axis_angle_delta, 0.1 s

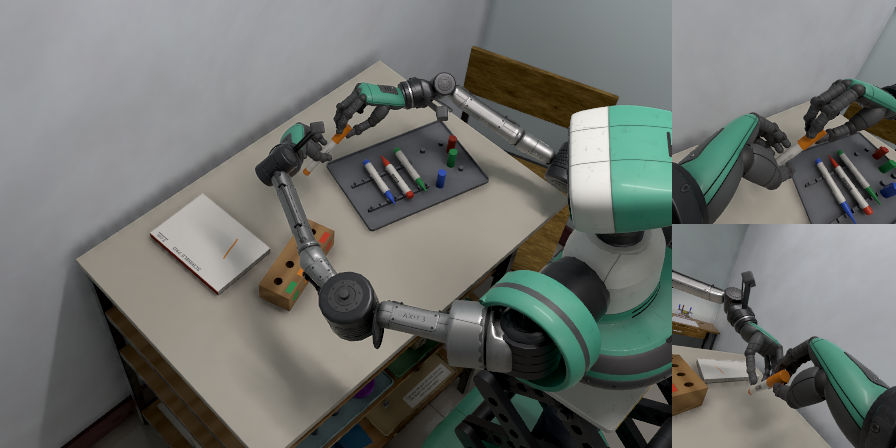R 658 -3 166, 23 71 -66, 54 48 69, 9, tips 15 34 124, 25 60 126, 6 57 125, -10 43 56, -22 42 51. L 669 50 134, -25 -64 -72, -92 38 -2, 23, tips 13 -29 124, 21 -67 126, 4 -66 126, -12 -66 122, -28 -64 109. Base. Camera -145 918 1486, 39 -44 -80, -72 -69 3

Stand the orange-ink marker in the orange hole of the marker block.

right position: 0.0 0.0 0.0; gripper: 0.0; thumb: 0.1 1.0 -0.3; index: -0.2 -0.7 -0.2; middle: 0.0 -0.4 -0.2; ring: 0.0 0.0 0.0; little: 0.1 -0.1 0.1
left position: -1.7 2.8 0.8; rotation: 0.17 -0.54 -0.83 3.6; gripper: 2.5; thumb: 0.1 0.2 0.1; index: 0.0 0.0 0.0; middle: 0.0 -0.1 0.0; ring: 0.0 -0.2 0.0; little: 0.0 -0.5 0.0
base: 0.0 0.0 0.0
